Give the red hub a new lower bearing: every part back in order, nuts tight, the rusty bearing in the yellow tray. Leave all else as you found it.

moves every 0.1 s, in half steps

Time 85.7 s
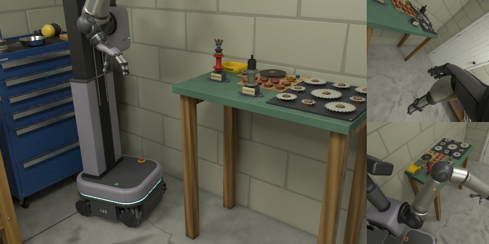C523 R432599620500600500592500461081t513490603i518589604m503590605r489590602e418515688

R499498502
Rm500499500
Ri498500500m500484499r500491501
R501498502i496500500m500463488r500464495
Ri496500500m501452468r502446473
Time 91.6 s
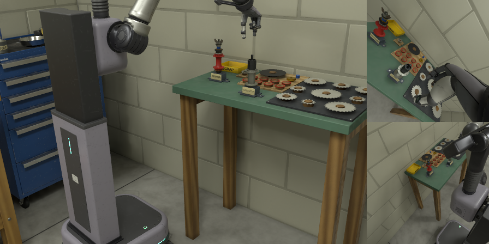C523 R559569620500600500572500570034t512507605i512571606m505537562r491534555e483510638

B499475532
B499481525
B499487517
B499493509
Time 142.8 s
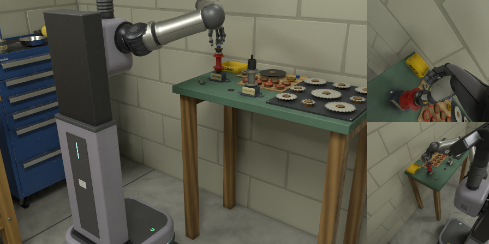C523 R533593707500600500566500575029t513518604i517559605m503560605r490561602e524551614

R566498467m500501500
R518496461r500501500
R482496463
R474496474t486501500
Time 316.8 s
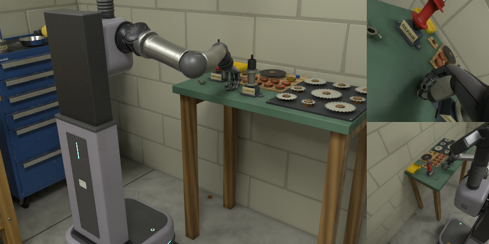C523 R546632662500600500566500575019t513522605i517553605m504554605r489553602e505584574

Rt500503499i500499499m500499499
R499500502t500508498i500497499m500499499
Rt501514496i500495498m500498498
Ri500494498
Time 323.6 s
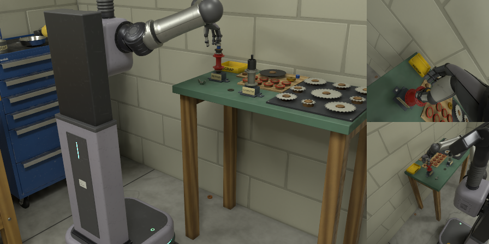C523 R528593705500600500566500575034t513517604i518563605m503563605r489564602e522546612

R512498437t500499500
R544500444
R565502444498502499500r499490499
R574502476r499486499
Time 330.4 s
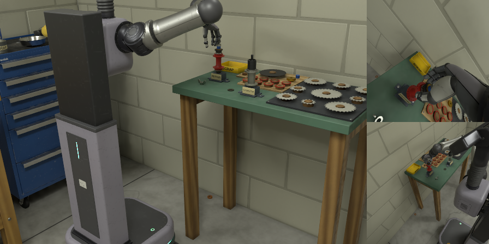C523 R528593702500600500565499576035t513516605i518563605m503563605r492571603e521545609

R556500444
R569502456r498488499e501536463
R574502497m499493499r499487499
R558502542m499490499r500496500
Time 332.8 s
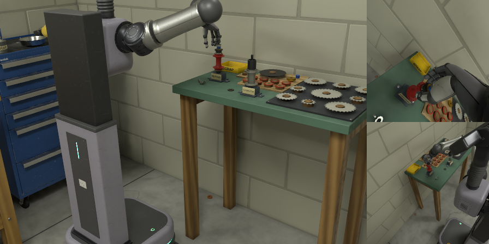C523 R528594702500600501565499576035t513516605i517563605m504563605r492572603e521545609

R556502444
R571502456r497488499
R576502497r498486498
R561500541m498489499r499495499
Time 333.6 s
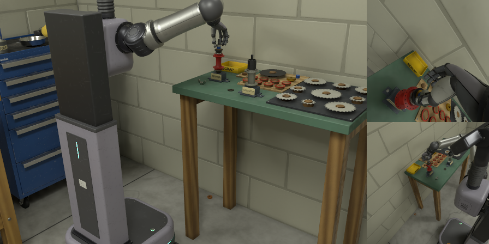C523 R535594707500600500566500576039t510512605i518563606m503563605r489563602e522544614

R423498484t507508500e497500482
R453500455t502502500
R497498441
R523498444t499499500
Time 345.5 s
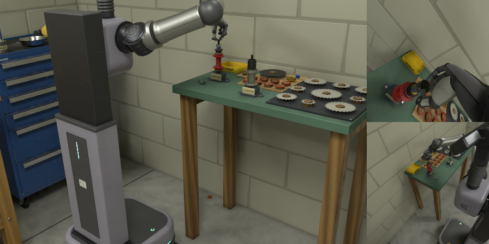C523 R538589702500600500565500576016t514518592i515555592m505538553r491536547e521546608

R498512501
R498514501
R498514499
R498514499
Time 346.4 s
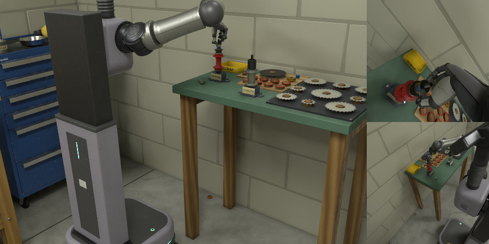C523 R538593702500600500565500576016t514518592i515555592m505538553r491536547e522548608

hold
Rt499502498
R498498501500502500500t499501499i500497499
Rt500499500i500501500
R498496499500500500500t500498500i500502500
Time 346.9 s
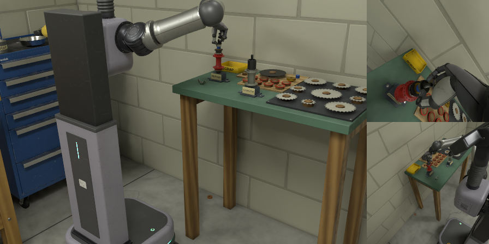C523 R537593702500600500566500575016t513518591i514555592m505538553r491536547e522547608

R498492499t500497500i500504500
R495486503t500493500i499511500m500499503r500499503
R478486512t500495499i499510499m500500505r501498505
R460490524t500498499m500500505r501498505
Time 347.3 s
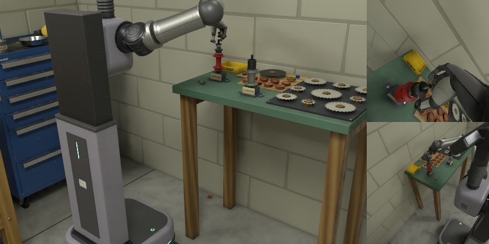C523 R536592703500600500566500575027t513512591i514565592m505537557r491534550e522547609

R445492532m500500505r500499505
R442494533m500499504r500500504
R458496523m500499504
R476498512
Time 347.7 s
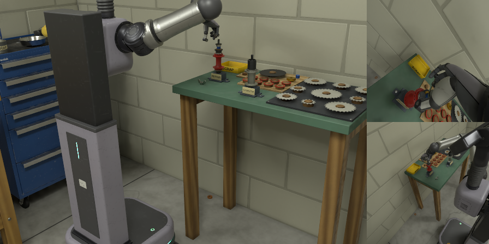C523 R528591707500600500566500575026t513513590i513566591m505536561r492534555e521543614

Rr500500501
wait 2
R498498501
Rt500499503i499502504
Rt501493510i498509511
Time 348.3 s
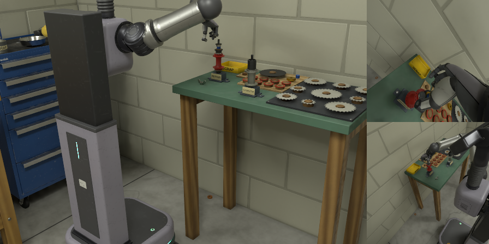C523 R527591707500600500566500575027t513513591i513567592m505536562r492534555e521542614

Rt501485513i499518513
Rt501480510i500519508
Rt501483504
Rt498491500
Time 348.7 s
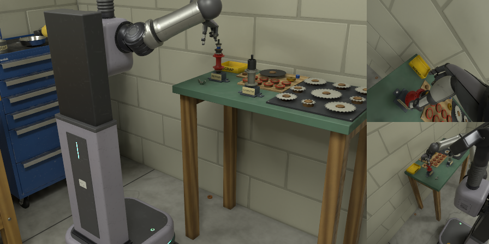C523 R527591707500600500566500575054t514496604i512587604m505536562r492534555e521542614

Rt498496499i501501500
hold
R493502496t499504501i500497501
R472522473t500512501i500489501
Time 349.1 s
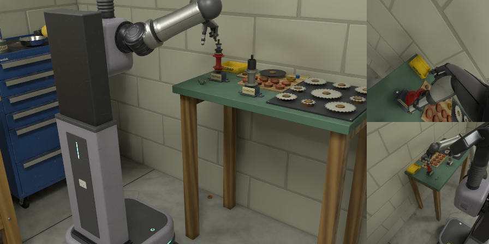C523 R527591707500600500566500575058t513492604i513587604m505536562r492534555e521542614

R449546447t500511501i500489501
R434566426t500512500i500487500e505546441
R435580422t500511500i500488500
R454590430t500512500i500487500
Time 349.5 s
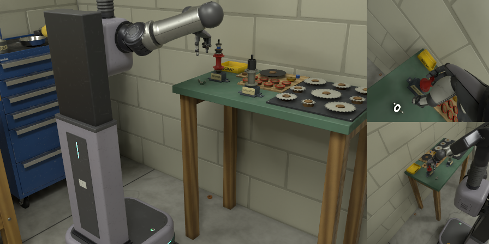C523 R518601697500600500566500575037t513505605i513573605m505536562r492534555e522548606

R473600442t500507500i500494500
R491606452t501522496i502480496m500500498r500500498
R501602461t500502500i500498500m500501500r500501500
R504572474t500501500i500497500r500500501
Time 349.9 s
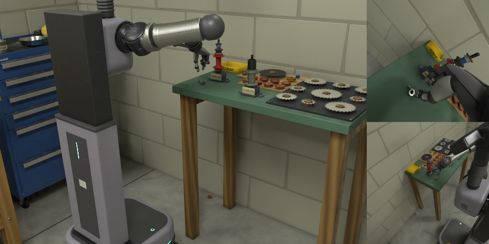C523 R516618688500600500566500575013t513521603i514556604m505536561r492534554e522558599

R501538488t500493501i499508501m500500501r500500501
hold
Ri499503500
R498500499
hold
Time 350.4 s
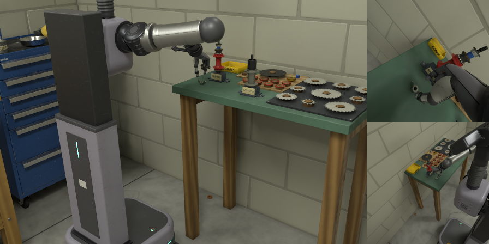C523 R516623686500600500566500575023t513515604i513564605m505536562r492534556e522560598

hold
hold
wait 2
R500526500
R502550499
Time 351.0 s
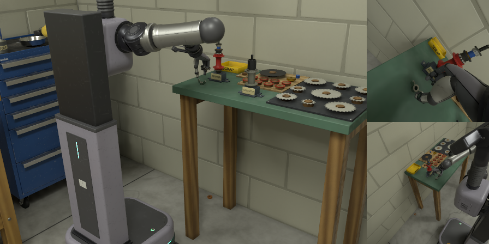C523 R516625686500600500566500575023t513515604i512564605m505536562r492534556e522560598

R502554499
R500542500
R498526501
R498516501501500498500
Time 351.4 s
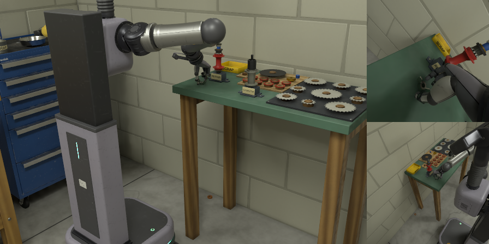C523 R517632686500600500566500575023t513515604i512564605m505536562r492534556e523562600

hold
hold
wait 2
Rt500505500i500496500
hold
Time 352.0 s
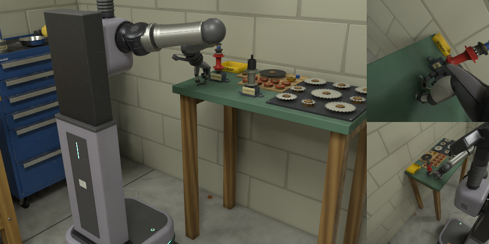C523 R517633686500600500566500575023t513515604i512564605m505536562r492534556e523562601

Ri500496500
Rt500504500i500496500
Rt500504500i500496500
hold
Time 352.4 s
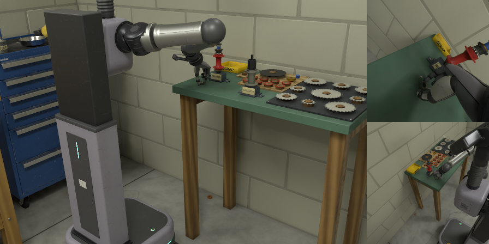C523 R517633686500600500566500575014t513521604i513559605m505536562r492534556e523562601

Rt499504500i500496500
Rt499504500i500496500
Ri500496500
Rt500504500i500496500
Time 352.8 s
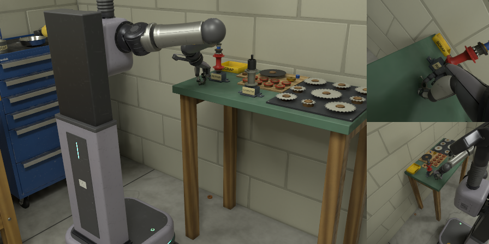C523 R517633686500600500566500575009t512524604i513555605m505536562r492534556e523562601

Rt500504500i500496500
Rt501505499i501495499
Rt502511496i502489496m500500498r500500498
Rt502516494i503484494m500500497
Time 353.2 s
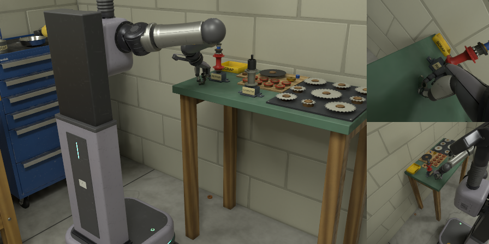C523 R517633686500600500566500575005t513527604i513553605m505536561r492534555e523562601

R498486501r500500497
R498460501t501516495i502485495m500500497
R499430502m500500497r500500498
R501404502r500500498
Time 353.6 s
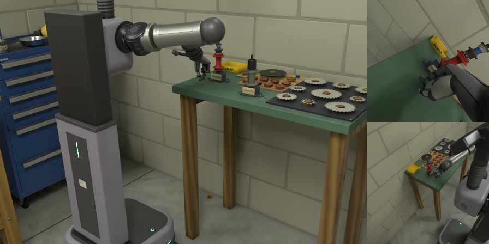C523 R517628686500600500566499575005t513528604i513553605m505537558r492534552e522561599

R503388503m500500497r500500498
R505378506
R505376506i503484494m500500498r500500498
R504374507m500500498r500500498
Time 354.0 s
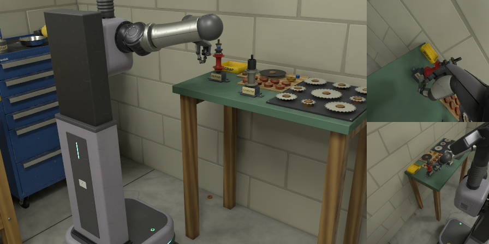C523 R518606687500600500566499575005t513528604i513553605m505537555r492534550e520557595

R506374508e493470502
R511374512
R525388522m500501499r500501499
R547406539
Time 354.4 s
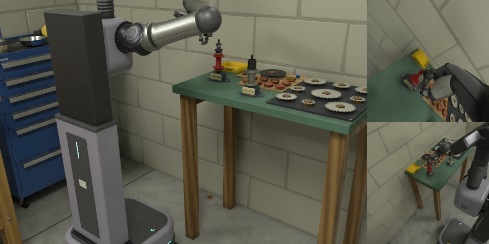C523 R520588688500600500566499575005t513528604i514553605m505537554r492534548e519551596

R568434553
R581464564
R575494558r500501499
R556522544
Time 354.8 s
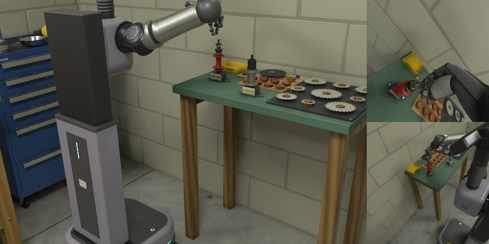C523 R534580699500600500566500575005t513528604i514553605m505538553r492535547e520544605

R534528527
R515522513
hold
hold
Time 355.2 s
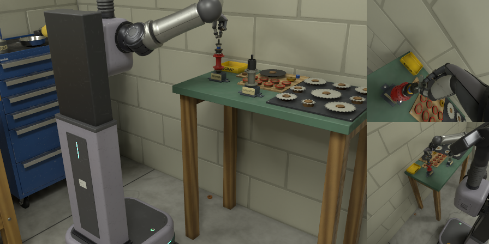C523 R537584701500600500566500575005t513528604i514553605m505538553r492536547e520544608

hold
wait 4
R498502499
R500504500
R500508500
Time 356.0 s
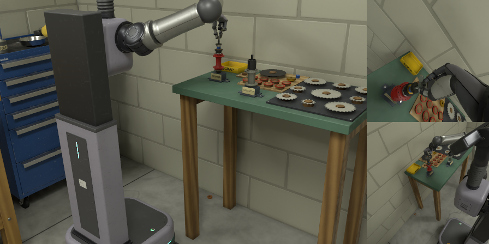C523 R537584701500600500566500575005t513528604i514553605m505538553r492536547e520544607

R498508499
R498510501
R498510501
R498512501
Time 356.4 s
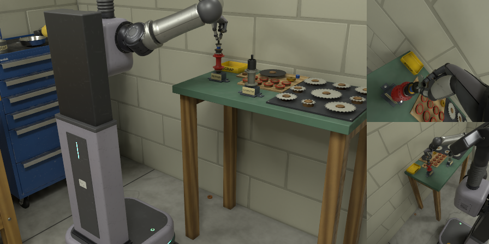C523 R537586701501600500566499575005t513528604i514553605m505538553r492536547e521545607

R498512499
R498514499
R498514501
R498510501
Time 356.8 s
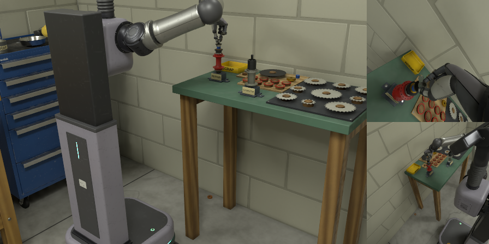C523 R537588701500600500566500575005t513528604i514553605m505538553r492536547e521545607

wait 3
Rt501510497i500490497
R496498501t500502499i500498499
R491496495t500499500i500501500
R487494486t500498500i501502500
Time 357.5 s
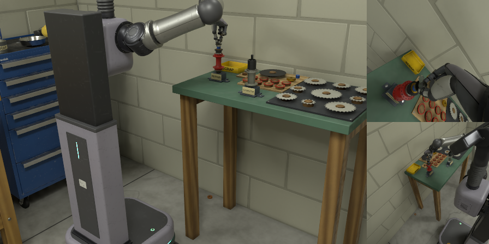C523 R537589701500600500566499575007t513527604i513555605m505538553r492536547e521546607

R491494472t500496500i501502500
R500496458t500493500i501503499m500500501r500500501
R497498447t500485500i500510499m500499504r500499504
R488498442t500484500i499512499m500500505
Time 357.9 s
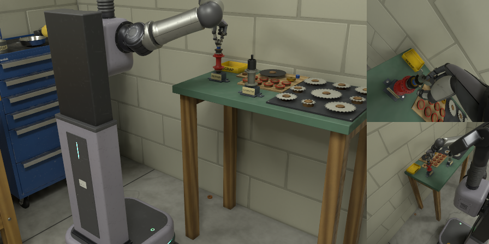C523 R537588695500600500566499575019t513520604i514565605m505537554r492536548e520549601

R467498455i499512499m500500505r500499505
R452498473m500500505r500499504
R444500498i499499500m500499504r500499504
R446498521i499495501e504484522
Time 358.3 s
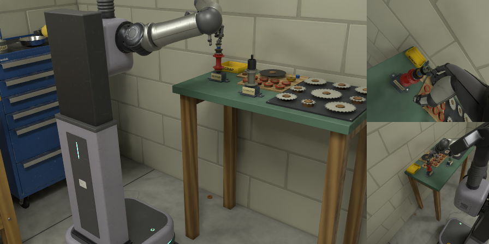C523 R532588690501600500566499575038t512508604i512580604m505537560r492534553e519552596

R460498542i500493501m500500502
R477500556499498502500i502492501r500500501
R501500559i503493501
R525500551i503496501
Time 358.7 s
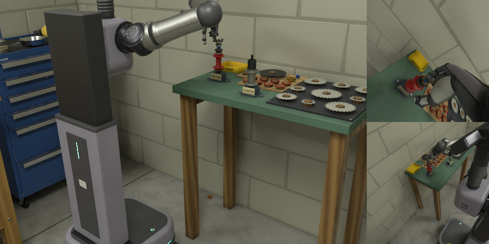C523 R526588697500600500566500575034t513507604i512570605m505537562r492534555e520546604

R547500531
R557500506i501502500
R552500480i500504500
R539500461i500505500
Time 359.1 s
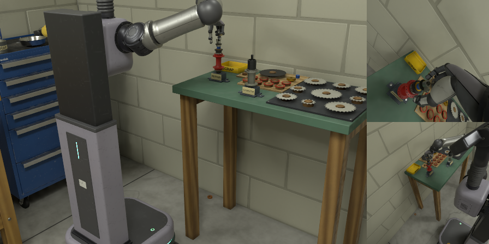C523 R533588700500600500565500576032t512508604i514568606m505537563r492534556e521546606

R515500448i499505500
R493500446i499504499
R470500454i498501499
R451498469
